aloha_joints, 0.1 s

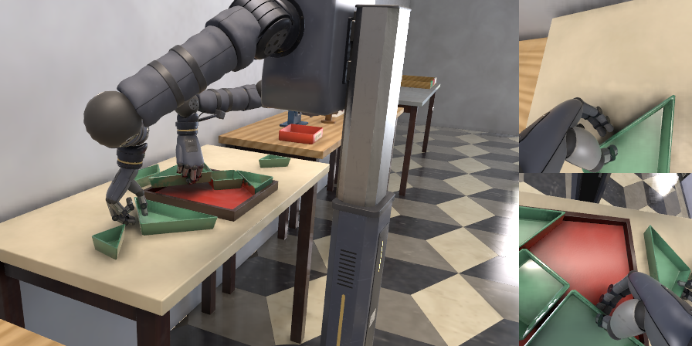R joints 50 16 -80 93 59 -87 -71, 415 -17 60, 39 -28 -88, -71 51 -48, 1, tips 15 37 124, 23 53 125, 7 52 126, -10 43 56, -22 41 51. L joints 36 54 -70 110 45 -79 104, 391 235 29, -33 -36 -87, -58 -65 49, 20, tips 15 -29 124, 24 -63 125, 7 -64 125, -10 -41 66, -21 -39 59. Torso joints 800. Base. Camera -399 1044 491, 46 -84 -29, -87 -49 4
[0.624, 0.945, -1.225, 1.920, 0.781, -1.375, 1.821, 0.21, 0.015, -0.029, 0.124, 0.024, -0.063, 0.125, 0.007, -0.064, 0.125, -0.010, -0.041, 0.066, -0.021, -0.039, 0.059, 0.872, 0.277, -1.392, 1.624, 1.035, -1.521, -1.235, 0.01, 0.015, 0.037, 0.124, 0.023, 0.053, 0.125, 0.007, 0.052, 0.126, -0.010, 0.043, 0.056, -0.022, 0.041, 0.051, 0.800, 0.000, 0.000, 0.000]

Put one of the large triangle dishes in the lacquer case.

[0.631, 0.941, -1.252, 1.906, 0.772, -1.352, 1.832, 0.20, 0.015, -0.029, 0.124, 0.024, -0.064, 0.125, 0.007, -0.065, 0.125, -0.010, -0.041, 0.065, -0.021, -0.039, 0.059, 0.858, 0.273, -1.405, 1.604, 1.016, -1.499, -1.242, 0.00, 0.014, 0.056, 0.117, 0.022, 0.046, 0.122, 0.005, 0.042, 0.120, -0.010, 0.043, 0.056, -0.021, 0.041, 0.051, 0.799, 0.000, 0.000, -0.001]
